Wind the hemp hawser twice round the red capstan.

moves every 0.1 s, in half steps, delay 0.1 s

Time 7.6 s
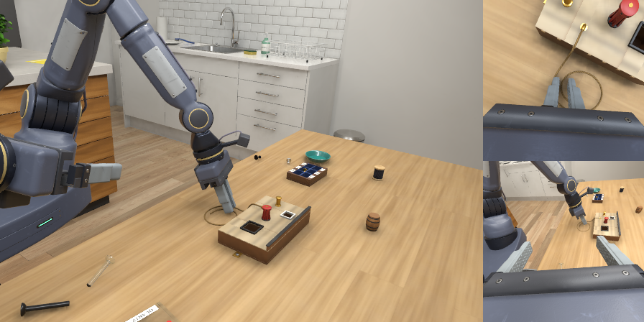C522 R450553361524536590596505473110e368498329 L500614439536593492478500403014e433496443

hold
L498504501500500500497
hold
L498504501500500500497
hold
L498504501500500500497
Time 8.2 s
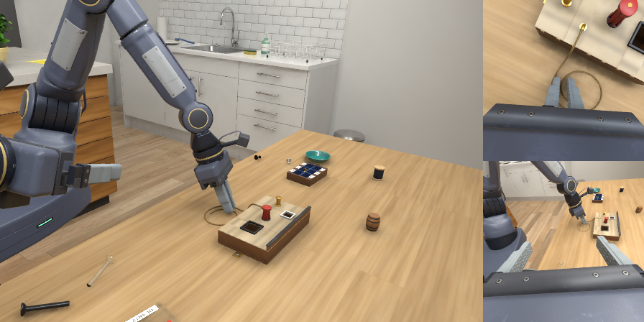C522 R450554361524536590596505473110e368499329 L500614438536593492478500403012e433496443

hold
L500504500500500500497
hold
L500504500500500500497
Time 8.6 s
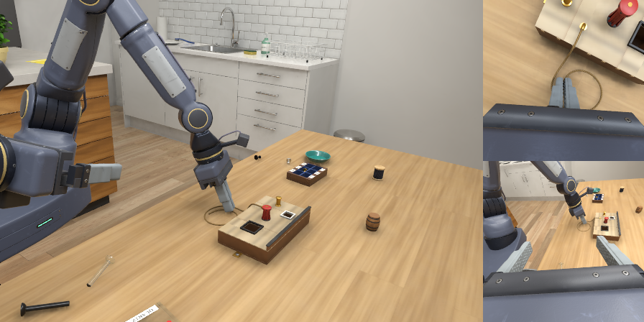C522 R450553361524536590596505473110e368499329 L500614439537593492478500403003e433496444

hold
L500492500
L500472500500502500500
L498444497499506498500
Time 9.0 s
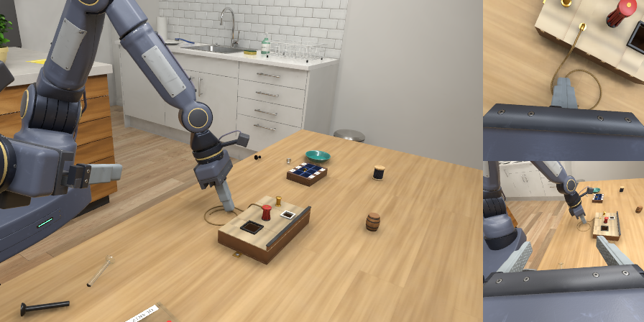C522 R450554361524536590596505473110e368499329 L500614438536593492477500403000e432496443

L493422490499508498500
L490406482499508498500
L490396475499508498500
L487396467500510500500
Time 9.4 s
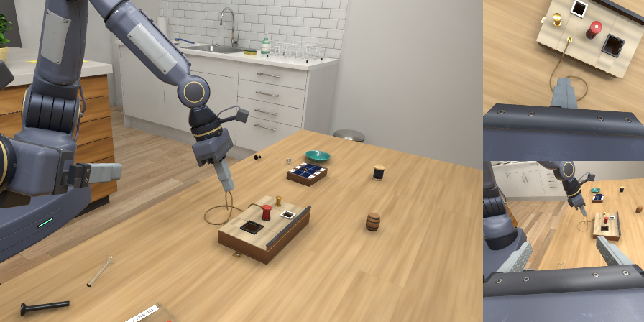C522 R450553361524536590596505473110e368499329 L499595435537592488472499404000e418489444

L485396461502510499500e428482484
L482398456501510497500e430490473
L479400449499510498500e433494471
L478406447499510498500e442500469
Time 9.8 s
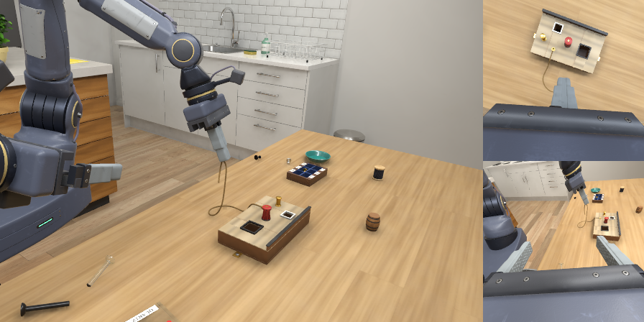C522 R450553361524536590596505473110e368499329 L496576427537592486465500406000e406486441

L477408443499510498500e446504467
L476414441499510498500
L476422441499510498500
L479438449500508500500
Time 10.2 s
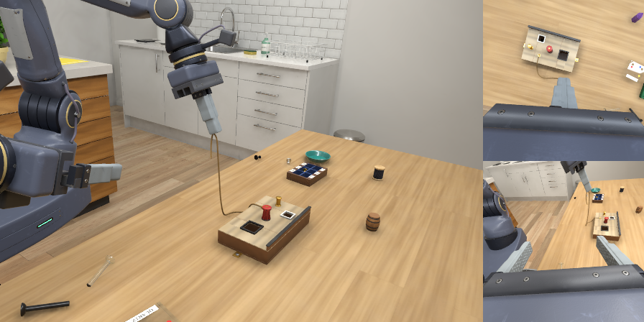C522 R450554361524536590596505473110e368499329 L491558416537591483459500409000e394486436

L483454458500506500500e481510472
L487470470e486512469
L493486486499502498500e492508481
hold
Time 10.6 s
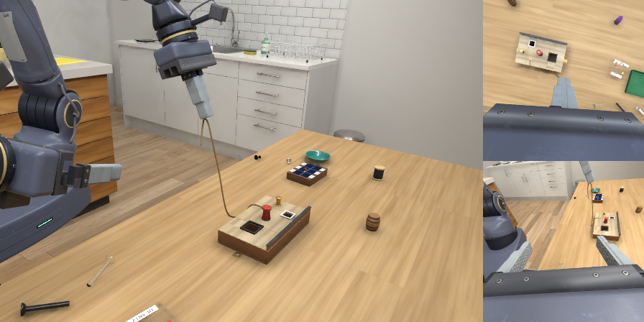C522 R450554360524536590596505473110e368499329 L488549407537591482456500410000e389488432

hold
hold
hold
hold
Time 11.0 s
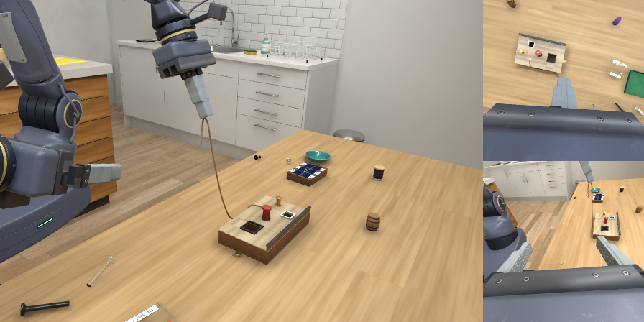C522 R450554361524536590596505473110e368499329 L488549407537591481455500411000e389488432

hold
hold
hold
hold
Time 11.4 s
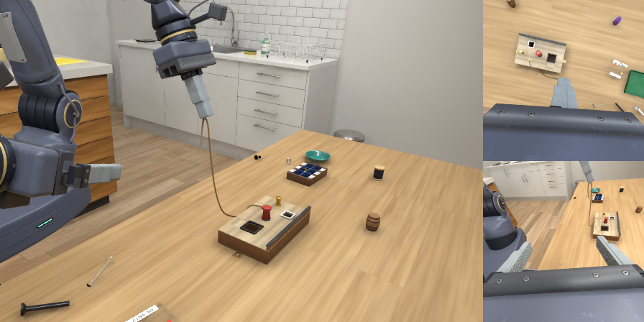C522 R450554361524536590596505473110e368499329 L488549407537591481455500411000e389488432

hold
L499498503
hold
hold
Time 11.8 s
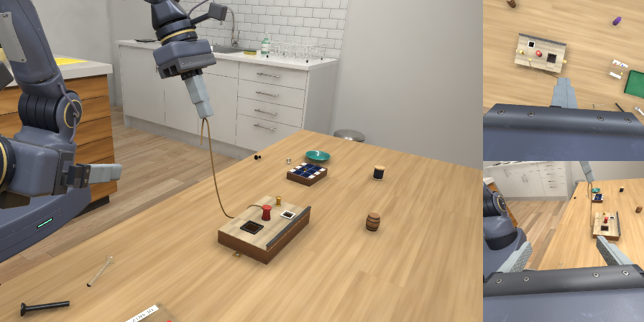C522 R450554361524536590596505473110e368499329 L488549407537591481455500411000e389488432

hold
hold
hold
hold
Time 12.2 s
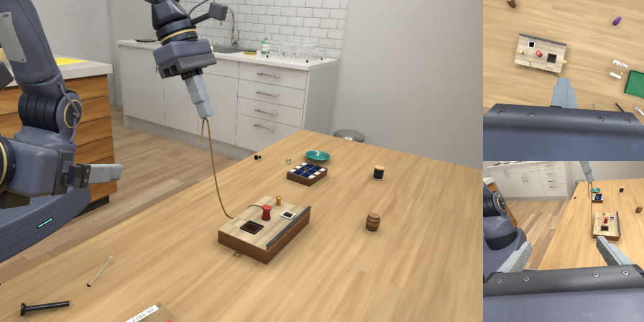C522 R450554361524536590596505473110e368499329 L488549407537591481455500411000e389488432

hold
hold
hold
L502500499
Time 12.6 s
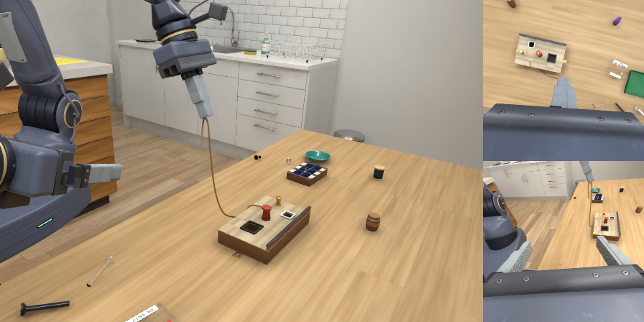C522 R450554361524536590596505473110e368499329 L488549407537591481455500411000e389488432

L520500476500502500500
L542500452499504498500
L569500438
L586498438498502497500
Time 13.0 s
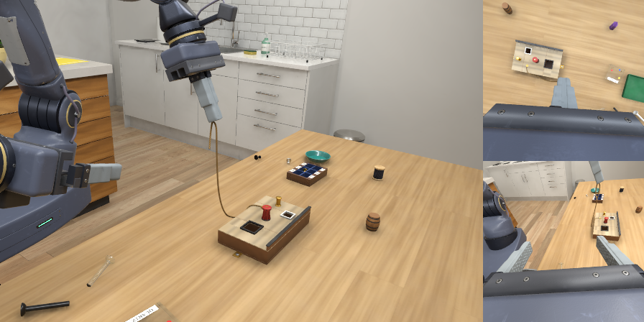C522 R450554361524536590596505473110e368499329 L496549399537591481454500411000e398491426

L598500449498500497500
L608500459497498495500
L613504480495496493500
L615506498497494492500
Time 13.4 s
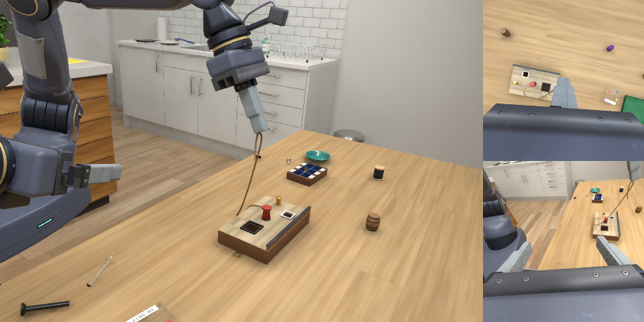C522 R450554360524536590596505473110e368499329 L515550391539590480454500411000e413498420

L614508524497492492500
L605508546495490493500
L592508573497488495500
L580508591498488497500
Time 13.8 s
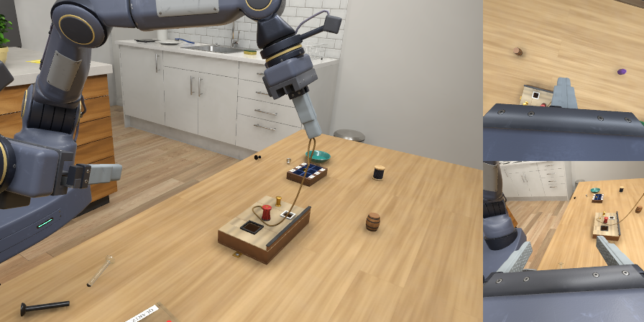C522 R450554360524536590596505473110e368499329 L538552396544588481460500408000e433508421

L555508603498488497500
L532508614499488498500e523500533
L504508619500488500500
L482510617502488503500
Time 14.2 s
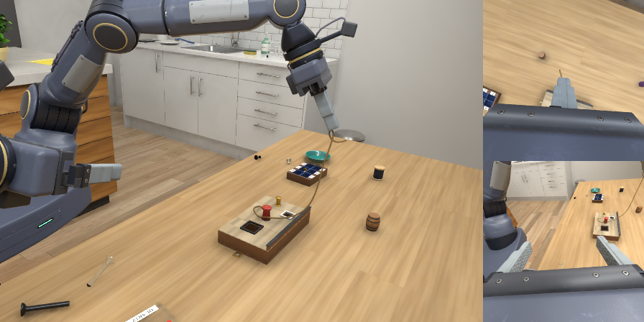C522 R450554361524536590596505473110e368499329 L548554420546588485469500405000e442510430

L453510608502490503500
L433508597501492504500
L411508579502494506500
L399510558502494506500
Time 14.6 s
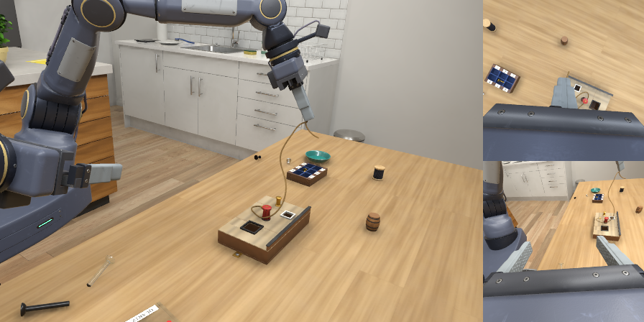C522 R450553361524536590596505473110e368499329 L538556439544589488474499403000e436502434

L388510529503498508500
L381510507503502508500e408458498
L386510476503506508500e407468489
L391512451502508506500
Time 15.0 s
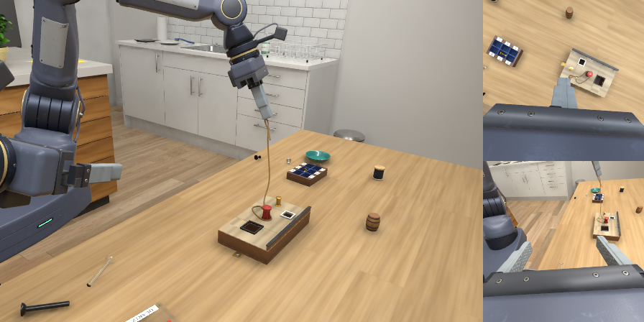C522 R450553361524536590596505473110e368499329 L516559444540591489475500403000e418491437

L406510427503512505500
L424510411502516503500
L449510394501518502500
L473510387500516500500
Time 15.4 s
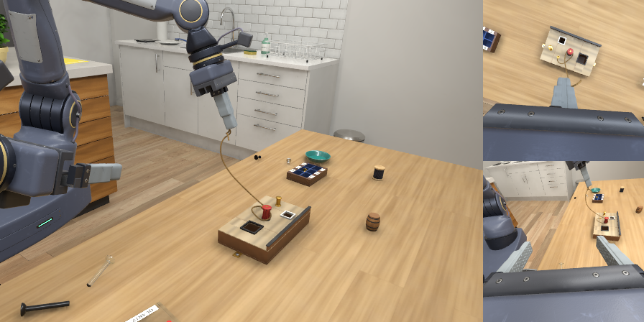C522 R450554361524536590596505473110e368499329 L498561428537592487466500406000e401488434

L501510382499516498500
L529510390498512497500
L555510404497508495500
L577510418497506495500
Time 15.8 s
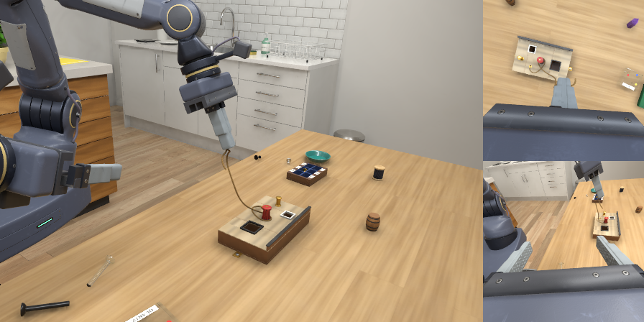C522 R450554360524536590596505473110e368499329 L502564402537591483456501410000e404494422

L596510438497502495500
L607510465497498495500
L615510494495494493500
L614510521497492495500
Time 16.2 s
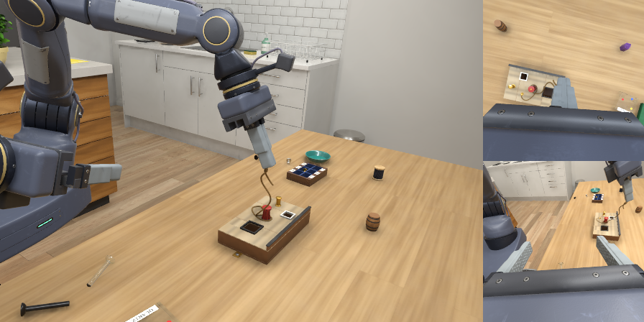C522 R450554360524536590596505473110e368499329 L520566393540590482456501410000e417502417

L606510551497490495500
L596510575498490497500
L570508595498488497500
L548508608499488498500e544512535
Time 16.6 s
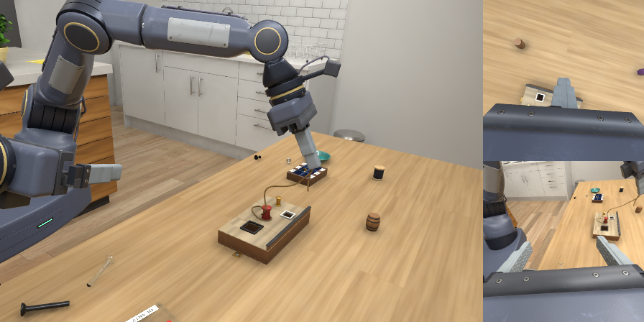C522 R450554361524536590596505473110e368498329 L542570407543589484464500407000e438512422

L516508615500488500500
L490510616500488500500
L459510609500490500500
L433510597501492502500
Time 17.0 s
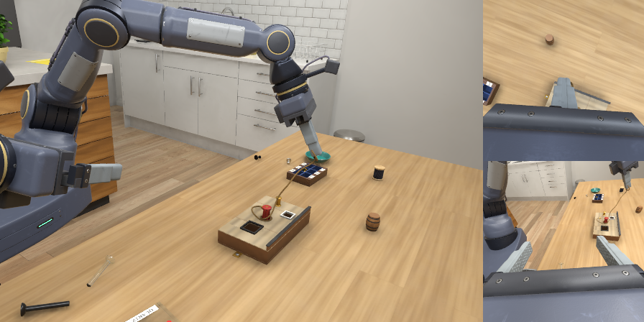C522 R450554361524536590596505473110e368498329 L543572427544589487471500404000e440510427

L414510572502494503500
L400512552502496506500
L399510526502498506500
L413508504502500506500
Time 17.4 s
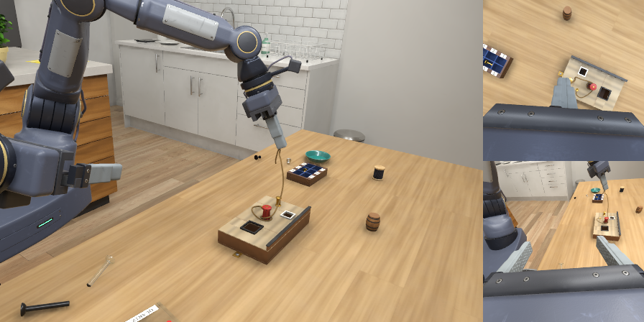C522 R450553361524536590596505473110e368499329 L525574441542590488474500403000e428498433

L446504496502502503500
L479502498
hold
hold
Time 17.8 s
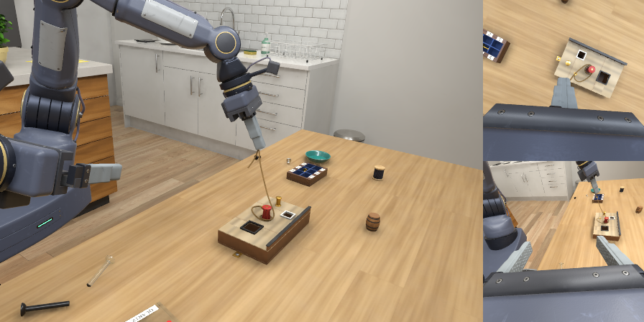C522 R450554361524536590596505473110e368499329 L516575440541591489473500404000e420493434

hold
hold
L498496501
hold
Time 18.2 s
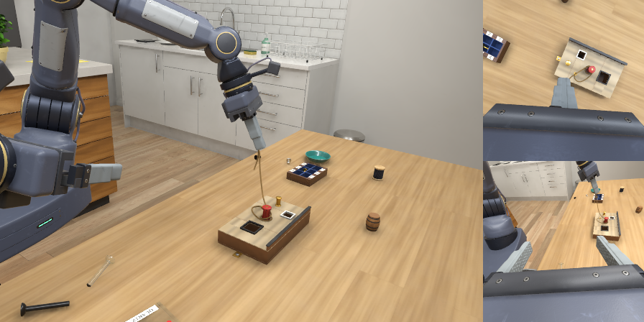C522 R450554361524536590596505473110e368499329 L516575440540591489474500404000e420494433

hold
hold
hold
hold
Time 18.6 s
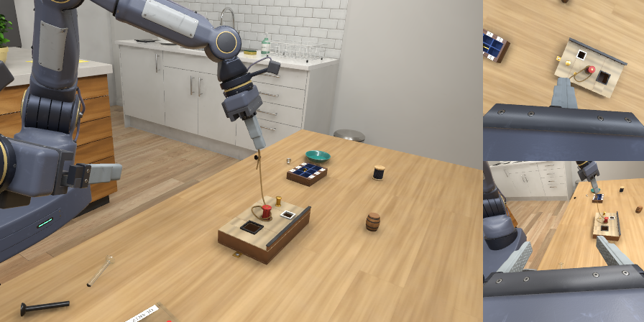C522 R450554361524536590596505473110e368499329 L516575440540591489473500404000e420493433

hold
hold
hold
hold
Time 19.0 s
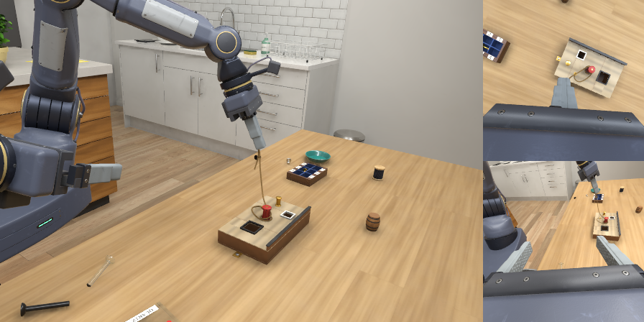C522 R450554361524536590596505473110e368499329 L516575440540591489473500404000e420493433

hold
hold
hold
hold
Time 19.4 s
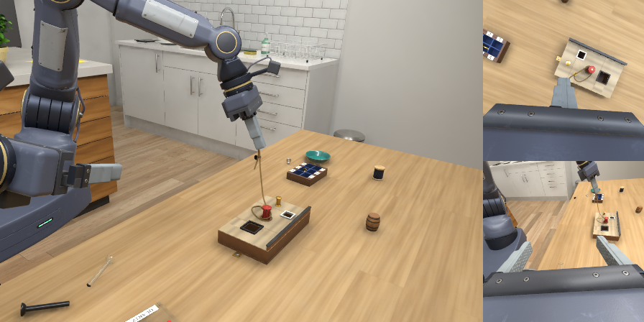C522 R450554361524536590596505473110e368499329 L516575440540591489473500404000e420493433

hold
hold
hold
hold
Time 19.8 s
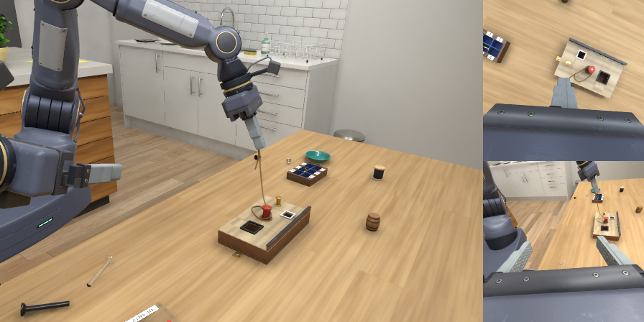C522 R450554361524536590596505473110e368499329 L516575440540591489473500404000e420493433

L471502486499502503500
L442506469501506504500e457490484
L427508444501510504500
L432510426501512502500
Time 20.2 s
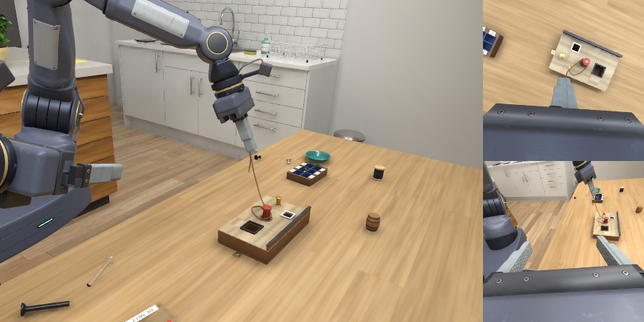C522 R450553361524536590596505473110e368499329 L509576436538592488471500404000e416492432

L448512407500514500500
L470512397500514500500
L498512392499514498500
L523514396498512497500
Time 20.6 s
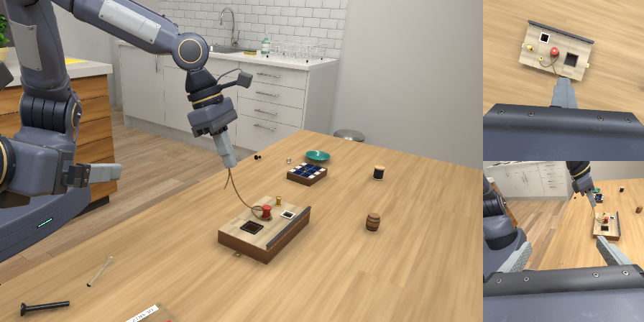C522 R450553361524536590596505473110e368499329 L500578416537592485462500408000e406493426

L539524402498510497500
L547534407498508497500
L550548414498508497500
L546560422497506495500
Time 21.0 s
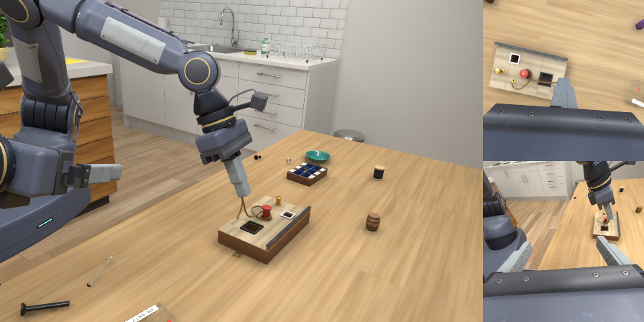C522 R450554360524536590596505473110e368499329 L508584396538591482456501410000e412501416

L535572434498504497500
L523580442496504498500
L514576461
L508570473498504497500
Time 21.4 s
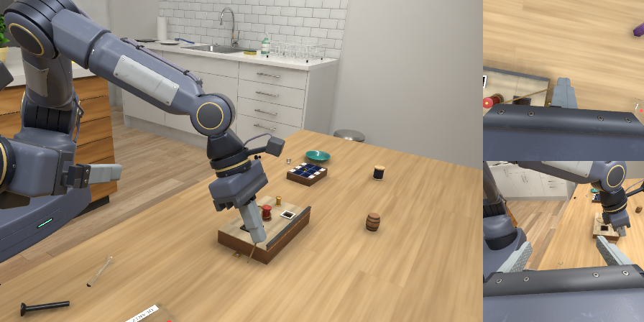C522 R450554360524536590596505473110e368499329 L515600382538590479453500412000e421512408

L501554484499502498500
L499538491
L497520495
L499508498
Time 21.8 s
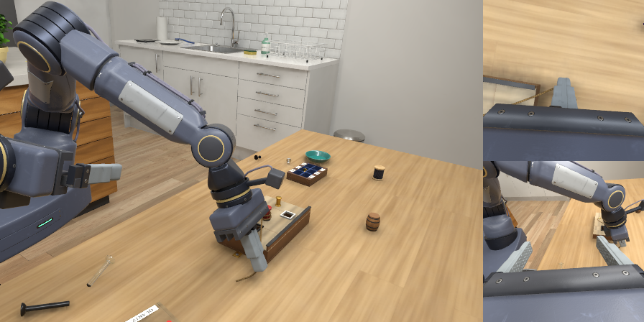C522 R450553361524536590596505473110e368498329 L515610379538590479452500412000e425519405

hold
hold
L498498501500500500524
hold
hold
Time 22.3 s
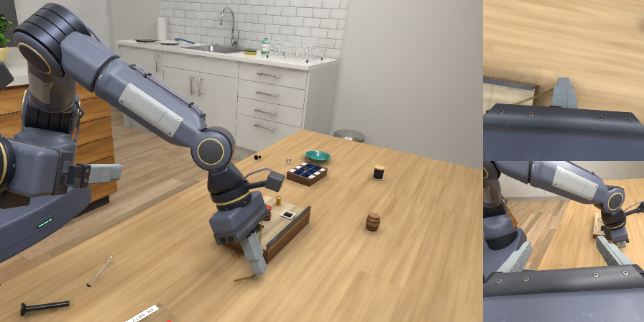C522 R450554361524536590596505473110e368499329 L515611379539590479452500412000e425519405

hold
hold
hold
L499494503
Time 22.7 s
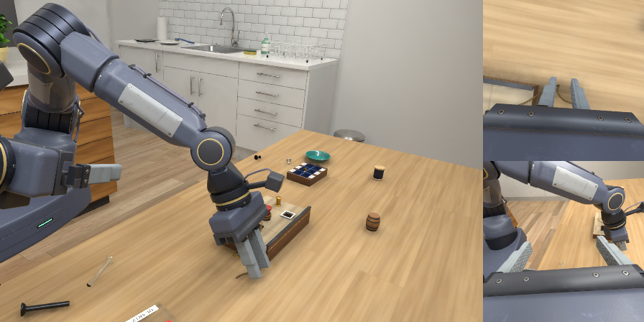C522 R450554360524536590596505473110e368499329 L515611379539590479452500412024e425519405

L498476504
L495456506
L488436508
L484422511500502500510
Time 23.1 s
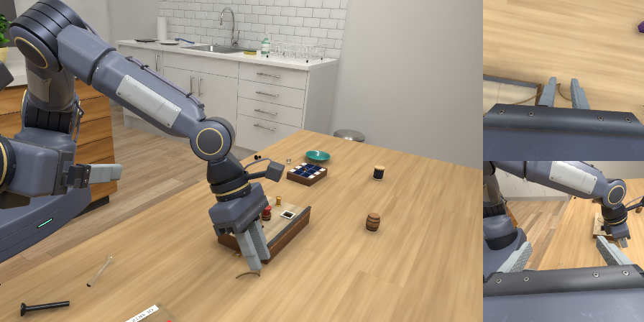C522 R450554360524536590596505473110e368499329 L515605379539590479452500412024e424517406

L476410519
L468408524500500500524e455456519
L459408528
L454418532500500500512
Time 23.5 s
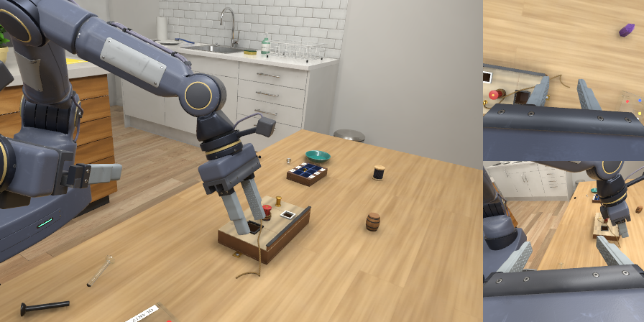C522 R450554361524536590596505473110e368499329 L509587383539590478451500413048e416508410

L451430534
L453442535500500500506
L458456531
L468470524
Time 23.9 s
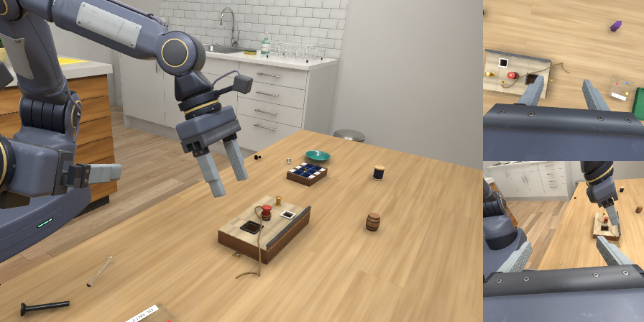C522 R450553361524536590596505473110e368499329 L500573390539589478451500413066e405498416

L479484515
hold
hold
hold
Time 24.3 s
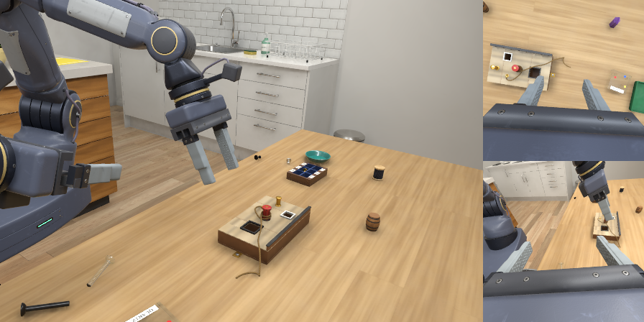C522 R450554360524536590596505473110e368499329 L496571392539590478451500413066e400495419

hold
hold
hold
hold
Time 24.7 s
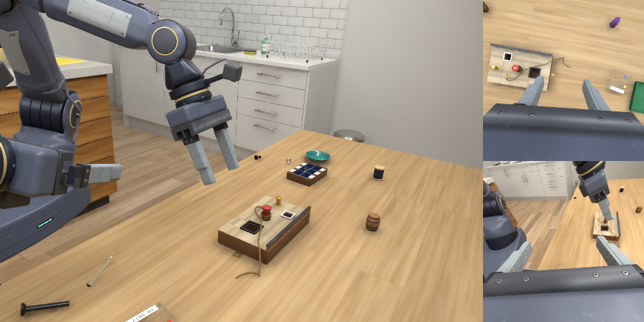C522 R450554360524536590596505473110e368499329 L497571392539590478451500413066e400495419

hold
hold
hold
hold
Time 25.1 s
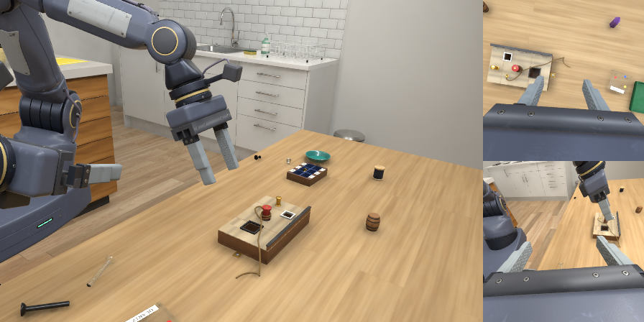C522 R450554360524536590596505473110e368499329 L497571392539590478451500413066e400495419

done
